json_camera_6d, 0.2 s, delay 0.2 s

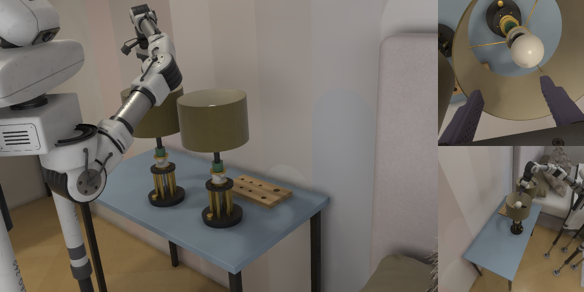R -223 -245 1546, 14 82 55, -72 -30 63, 68. Base. Camera 802, -8 -93 -35
{"arm": {"position": [-0.223, -0.245, 1.546], "rotation": [-0.680, 0.485, -0.549, -0.719, -0.297, 0.628], "gripper": 0.068}, "base": [0.000, 0.000, 0.000]}

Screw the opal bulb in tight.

{"arm": {"position": [-0.158, -0.237, 1.496], "rotation": [-0.683, 0.575, -0.450, -0.713, -0.392, 0.581], "gripper": 0.068}, "base": [0.000, 0.000, 0.000]}
